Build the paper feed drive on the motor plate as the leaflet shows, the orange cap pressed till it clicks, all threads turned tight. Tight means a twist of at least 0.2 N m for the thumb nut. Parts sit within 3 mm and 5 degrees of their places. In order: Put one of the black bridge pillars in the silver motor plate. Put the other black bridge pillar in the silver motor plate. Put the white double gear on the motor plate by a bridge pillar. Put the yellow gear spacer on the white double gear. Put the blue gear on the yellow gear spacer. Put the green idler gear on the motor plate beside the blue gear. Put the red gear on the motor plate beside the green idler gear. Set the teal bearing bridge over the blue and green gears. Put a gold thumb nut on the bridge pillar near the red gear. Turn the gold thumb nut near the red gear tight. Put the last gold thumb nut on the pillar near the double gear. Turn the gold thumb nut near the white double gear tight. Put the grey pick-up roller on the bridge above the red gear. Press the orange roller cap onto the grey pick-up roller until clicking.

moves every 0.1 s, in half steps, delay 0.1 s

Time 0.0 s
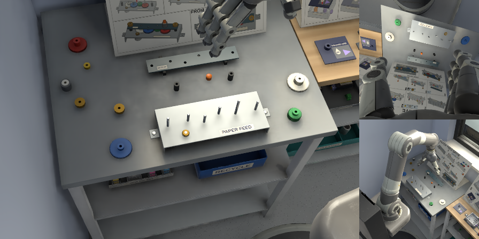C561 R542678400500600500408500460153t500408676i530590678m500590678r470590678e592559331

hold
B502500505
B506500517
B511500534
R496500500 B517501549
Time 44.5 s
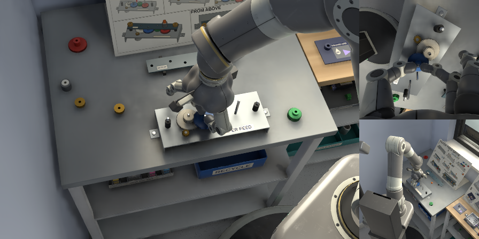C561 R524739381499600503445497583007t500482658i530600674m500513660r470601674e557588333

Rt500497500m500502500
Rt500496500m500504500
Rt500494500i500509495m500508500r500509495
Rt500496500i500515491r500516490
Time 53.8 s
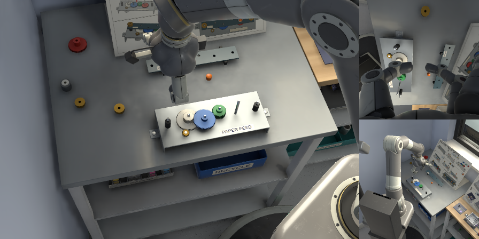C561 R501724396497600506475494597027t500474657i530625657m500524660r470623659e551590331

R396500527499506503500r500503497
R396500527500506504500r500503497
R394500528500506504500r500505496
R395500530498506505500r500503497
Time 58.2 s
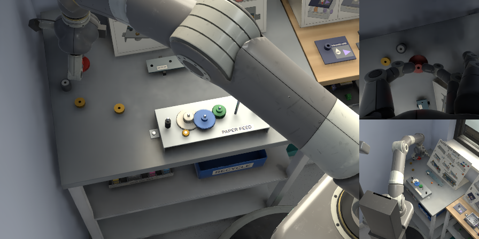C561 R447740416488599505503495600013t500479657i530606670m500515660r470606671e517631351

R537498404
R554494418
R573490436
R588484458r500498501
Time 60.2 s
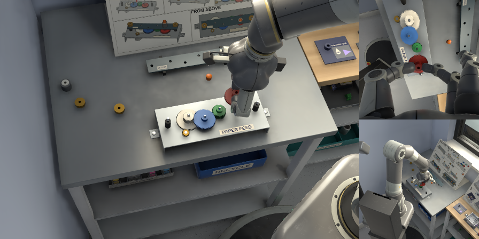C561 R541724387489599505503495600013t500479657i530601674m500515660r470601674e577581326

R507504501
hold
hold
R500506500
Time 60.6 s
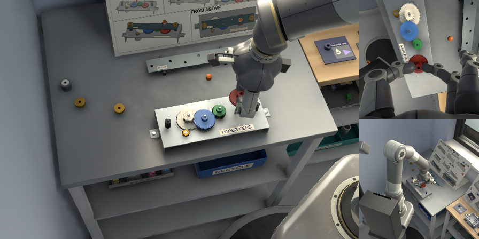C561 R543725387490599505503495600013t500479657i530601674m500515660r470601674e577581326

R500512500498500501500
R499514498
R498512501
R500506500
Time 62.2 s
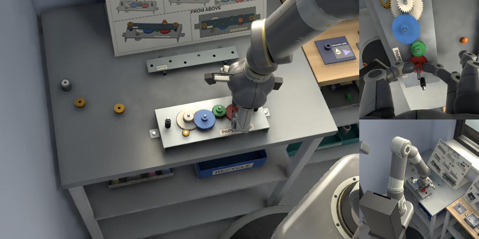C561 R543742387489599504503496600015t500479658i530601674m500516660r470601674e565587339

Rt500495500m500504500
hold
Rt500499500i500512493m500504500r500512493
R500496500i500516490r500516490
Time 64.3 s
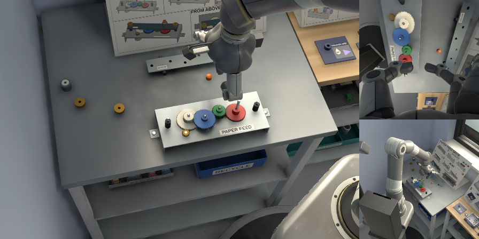C561 R533723396499600504478495597027t500474659i530624658m500524662r470624657e566584331

Rt500443511i500471517m500553510r500472517
Rt500460502r500479511
Rt500479497
Rt500490497m500511498
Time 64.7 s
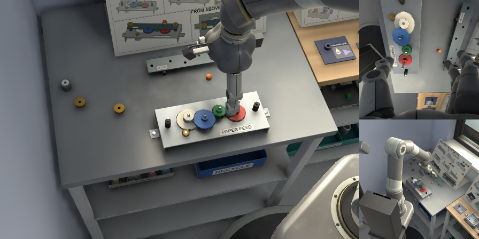C561 R533723396499600504478495597139t500418679i530594676m500580680r470595676e566584331

Rt500494498
Rt500501498i500495500m500497499r500495500
R498500505t500511499i500487500m500489500r500488500
R494502511i500488500m500489500r500489500
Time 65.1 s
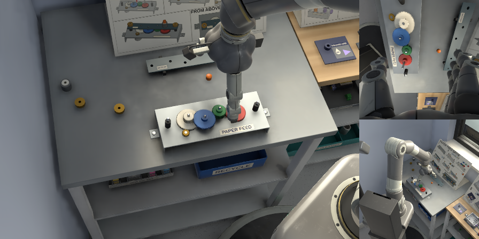C561 R533723396499600504478495597153t500409676i530590678m500589678r470589678e566584331

R490504517t500510500i500489500m500490500r500489500
R488506523t500507500i500489500m500489500r500489500
R486506528t500507500i500489500m500490500r500489500
R484506533t500506500i500489500m500490500r500489500
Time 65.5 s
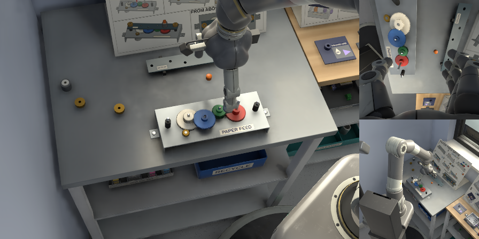C561 R531724400499600504478496597128t500422676i530574678m500574679r470574679e563586333

R481508537t500507500i500489500m500490500r500489500e469518518
R480510539t500507500i500488500m500489500r500489500
R480510539t500508500i500488500m500489500r500489500
R481508541t500509500i500488500m500489500r500489500
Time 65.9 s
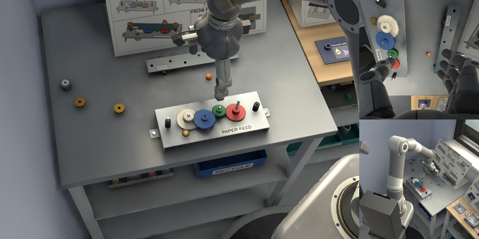C561 R527726408499600504477496597108t500430677i530560678m500561679r470560678e557590338

R481510541t500510500i500488500m500489500r500489500
R481514541t500510500i500488500m500489500r500488500
R482518538t500510500i500488500m500488500r500488500
R484520538t500510500i500488500m500488500r500488500
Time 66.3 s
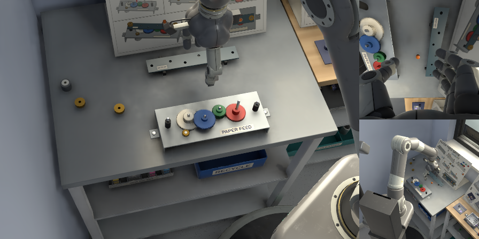C561 R523728417499600504477496597085t500439677i530545678m500548679r470547678e551595344

R485524535t500510500i500495500m500489500r500490500
R486526532t500511500i500495500m500494500r500494500
R490526528t500511499m500496499r500496499
R493524520t500512499
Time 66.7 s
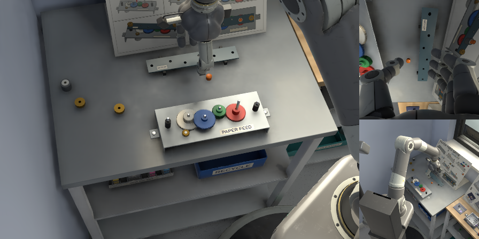C561 R519733425499600504478496597061t500451677i530536678m500535679r470535679e546601351

R496522515t500501500
R496518511t500502500i500497500m500497500r500498500
R499514507t500503500i500499500m500499500r500500501
R500508504t500505500
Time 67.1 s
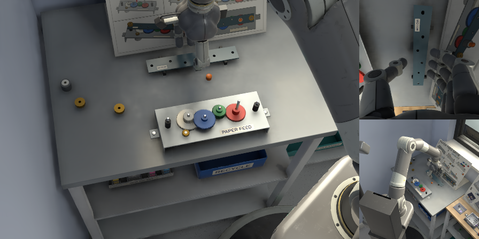C561 R518738428499600504478496597052t500458676i530533678m500533678r470533678e544605355

Rt500505500i500501500m500501500r500501500
Rt500502499i500500499r500499499
Rt500504499i500498499m500498500r500498499
Rt500502500i500501500m500501500r500501500
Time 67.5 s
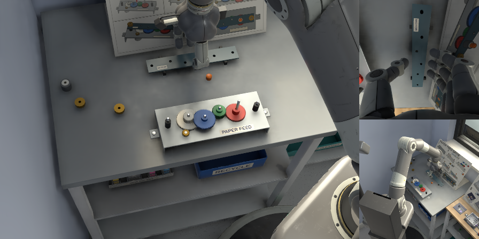C561 R518739429499600504478495597045t500464675i530532677m500532678r470532678e544605356

R500502500m500501500r500501500
R499514503
R500528504500502500500
R500532504
R499528503t500504500i500496500m500496500r500496500
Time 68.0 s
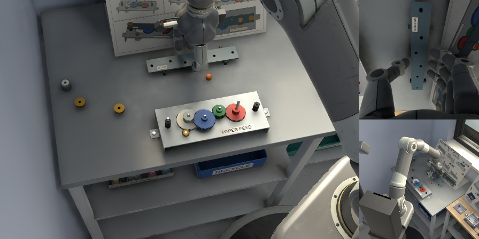C561 R518743430499600504478496598046t500464676i530533678m500533678r470533678e543607357

R501516502t500505500i500495500
R499504503t500505500i500495500m500496500r500496500
Rt500505500i500495500m500496500r500496500
Rt500500499i500495500m500496500r500496500
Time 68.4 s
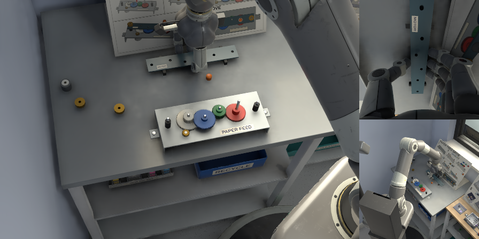C561 R518746430499600504478496598039t500468676i530529678m500529678r470530678e542609359

Rt500501500i500499500m500501500r500501500
Rt500505499i500499500m500499500r500499500
R499498498t500509498i500498499m500498499r500498499
R500480500t500511497i500496498m500495499r500495499
R502456499i500495498
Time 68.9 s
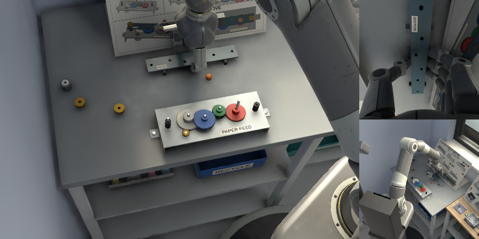C561 R518746430499600504478496598037t500469676i530528678m500529678r470529678e542609359

R503430492i500494499m500495499
R505414481i500494499r500495499
R510416458
R516434432
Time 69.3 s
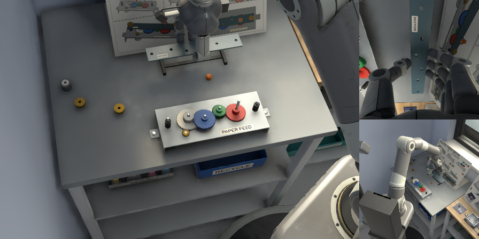C561 R518730427498600505478495597036t500469676i530528678m500528678r470529678e546601352

R521460413
R523484403
R526496398
R526500398499498498500
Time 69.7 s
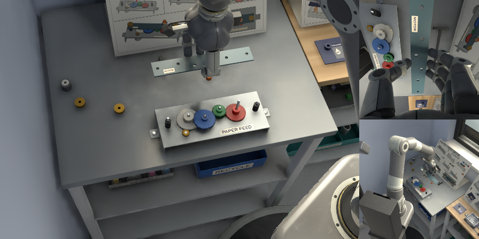C561 R523722408498600505478495597036t500469676i530528678m500528678r470529678e556590338

R523500403
R521502413
R514508437
R510512463
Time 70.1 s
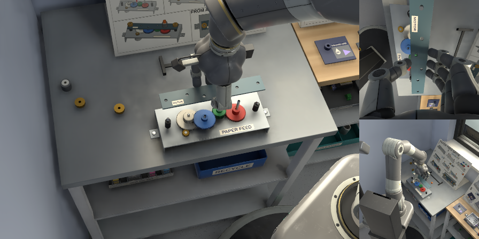C561 R528723388499600506478494597036t500469676i530528678m500528678r470529678e566584327

R504510485
R500504496497500499500
hold
hold
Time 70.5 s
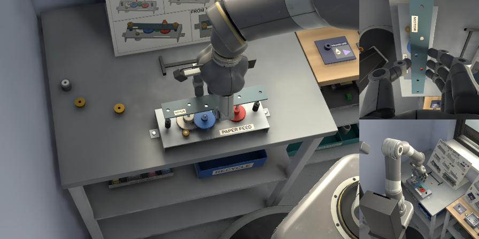C561 R529725384499600504478495597036t500469676i530528678m500528678r470529678e567583326

R501504497500502500500
R502510495503502501500
R503510497
R501508497
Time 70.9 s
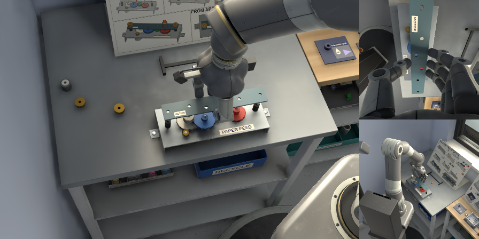C561 R529726384499600505478495597036t500469676i530528678m500528678r470529678e567583326

R500508500
R500508500
hold
hold
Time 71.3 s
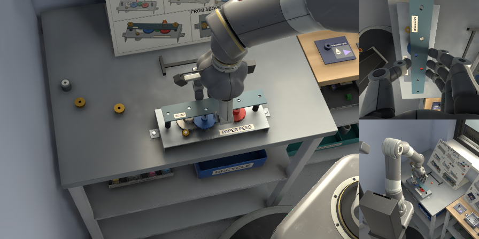C561 R529728384499600505478494597036t500469676i530528678m500528678r470529678e566584326

hold
R500514500
R500526500
R501524502502500499500
R503518501
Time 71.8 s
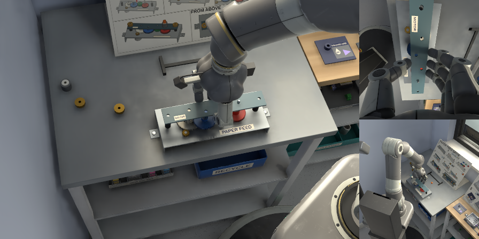C561 R529731384499600505478494597036t500469676i530528678m500528678r470529678e563585328

R502514499
R500514500
R500512500
R500510500
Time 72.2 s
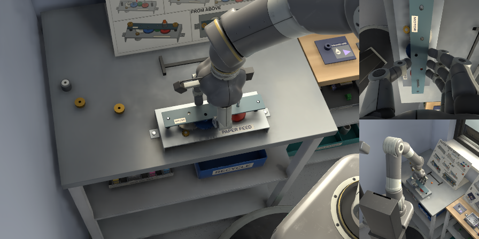C561 R529734384499600506478494597036t500469676i530528678m500528678r470529678e560586329

R500506500
hold
hold
Rt500507499i500496499m500496499r500496499
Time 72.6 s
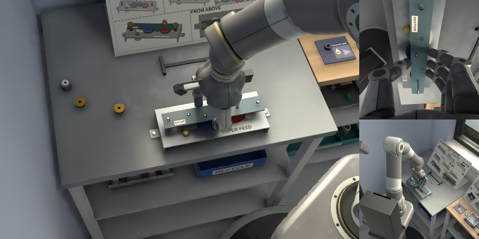C561 R529736384499600506478494597036t500469676i530528678m500528678r470529678e559586330

R500498500t500502500i500499500m500499500r500499500
Rt500499500i500501500m500501500r500501500
R500494500t500498500i500502500m500502500r500502500
R500482500t500497500i500504500m500504500r500504500
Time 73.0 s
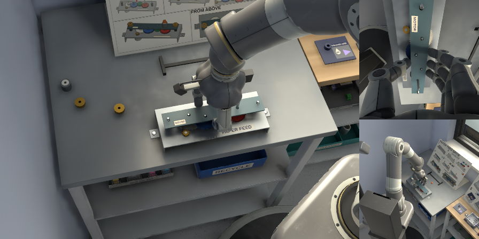C561 R529735384499600506478494597038t500468676i530529678m500529678r470530678e560586330

R498468501t500496500i500504500m500505500r500505500
R486454502t500495500i500507500m500506500r500506500
R471448504r500504500
R459458505t500497500
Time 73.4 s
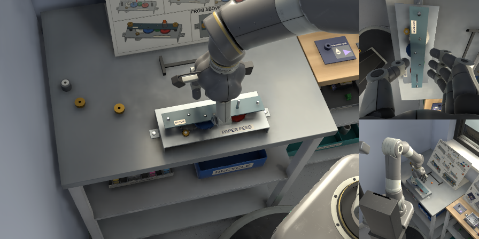C561 R527727384499600506479493597048t500464676i530534678m500535678r470535678e564584327

R450474506
R457488506
R469496505
R486498502
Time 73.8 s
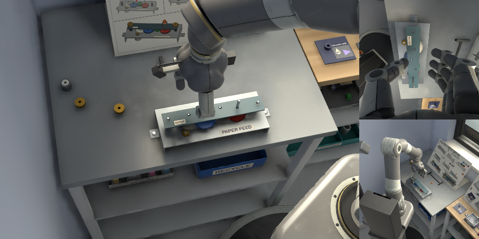C561 R518722385499600506478494597051t500462676i530537678m500536678r470536678e563584325

hold
hold
hold
Rt500497501i500504501m500503501r500505501
Rt500484504i500520502m500516503r500520502
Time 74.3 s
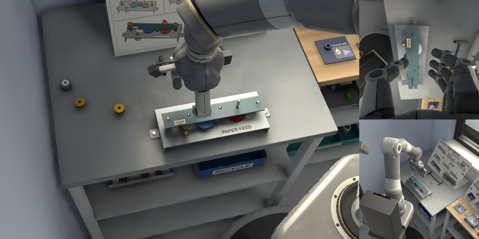C561 R516722385499600506478494597052t500462676i530537678m500536678r470536678e562585326

Rt500464505i500551500m500535504r500551500
Rt500452499i500568488m500544500r500568488
Rt500459495i500558482m500538496r500558482
Rt500476495r500539479
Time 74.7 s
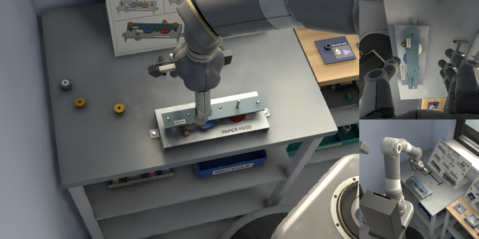C561 R516722385499600506478494597113t500432681i530584680m500568683r470583680e562585326

Rt500489497i500516489
Ri500512490r500510492
Rt500498499r500505496
R498502501t500507499m500492500
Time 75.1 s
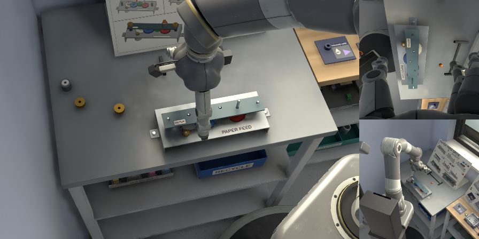C561 R516722385499600506478494597153t500409677i530619662m500590678r470622659e562585326

R490504502t500511499m500488500
R482506503500498500500t500511500m500488500
R476508504500494500500t500509499m500489499
R471510504498494501500t500508500m500489500e471512504
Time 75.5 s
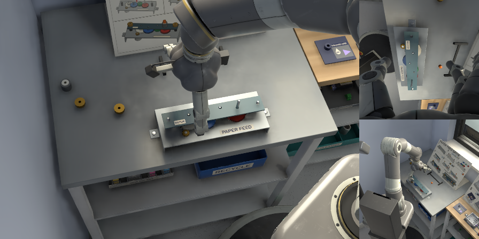C561 R514723386499600506478494597137t500418676i530624657m500578678r470625657e560585326

R465512504498494501500t500507500m500489500
R459512507500492500500t500507500m500488500
R455514506500492500500t500507500m500488500
R453514507500492500500t500507500m500488500
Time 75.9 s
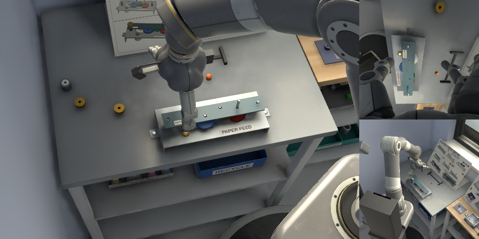C561 R507725387499600505473495596115t500427676i530624657m500565678r470624657e553589328

R451514508498492501500t500508499m500488500
R451512508499492503500t500509499m500488498
R453510507501490502500t500509500m500488493
R452508505501490502500t500509500m500488487
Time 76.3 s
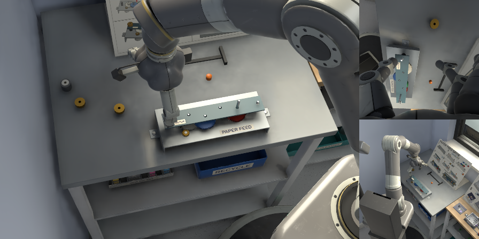C561 R496729389499600504467496594091t500435676i530624657m500550678r470624657e546593330

R450506506500492500500t500510500m500487484
R449504509500492500500t500510500m500489489
R450504506501490502500t500510498m500492494
R453508507501490502500t500512491m500498499
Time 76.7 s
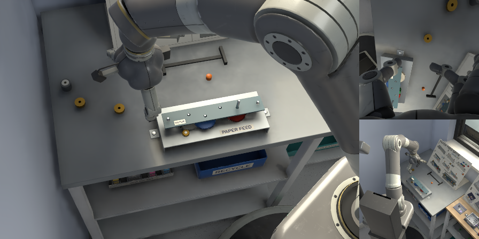C561 R485730390499600504460496592064t500446676i530624657m500533661r470624657e539598332

R455514506500492500500t500512487m500497500
R461522506500494500500t500512484
R472528506501496502500t500511489
R480532504501496502500t500508494
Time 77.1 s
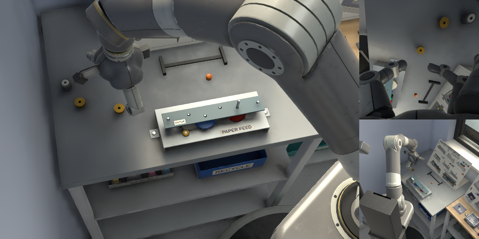C561 R475733391499600504454496589045t500461664i530624657m500529660r470624657e533603335

R487536501t500496505i500499501m500497499r500499501
R494534501t500494504i500501500m500500499r500501500
R498528501t500500499m500501500
R501520502
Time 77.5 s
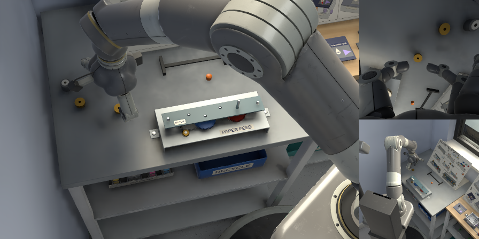C561 R472741392498600504453496588040t500464661i530625657m500527660r470625657e529608337

R500514500t500504497i500499501
R500508500
Rt500503500m500498500
Rt500504499i500498502m500495498r500498501
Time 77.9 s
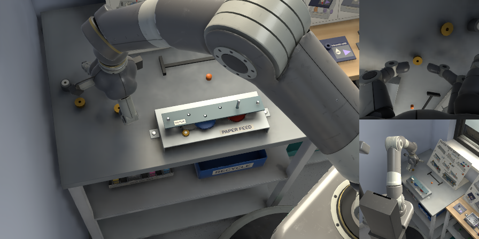C561 R472744392498600504453495588038t500467658i530625657m500528660r470624658e527610338

Rt500502500i500499500m500499500r500500499
Rm500502500r500502498
R499508498i500501499m500503501
R499522498i500503497r500505496
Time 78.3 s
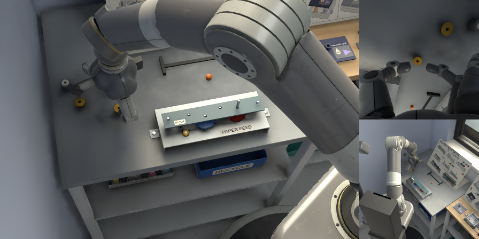C561 R472744392498600504453495588034t500469658i530621660m500526659r470620661e527610338

R500530500i500503497r500505496
R500528500i500505496r500503497
R500520500t500506500i500504496m500495500r500501499
R500512500t500505500
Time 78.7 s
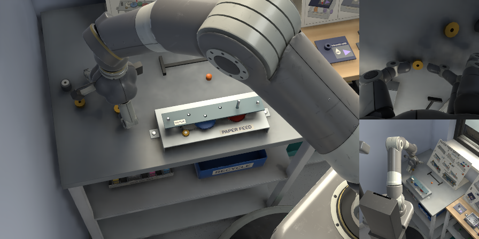C561 R472750392498600504453495588036t500469658i530620661m500528660r470624658e525613339

Rt500505500m500495500
R500500500t500503500m500495500
Rm500495500
Rt500503500m500495500
